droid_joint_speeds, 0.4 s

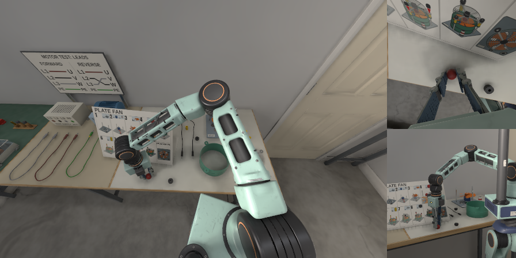R joints -28 74 70 108 -80 66 -93, 137 458 30, 0 0 -100, 69 -72 0, 28. Torso joints 442. Base. Camera -8 158 710, 59 19 -79, 30 -95 0

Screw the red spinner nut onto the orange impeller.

[0.03, -0.04, 0.03, 0.03, 0.03, 0.01, -0.01, 0.85, 0.001, 0.000, 0.000, 0.000]
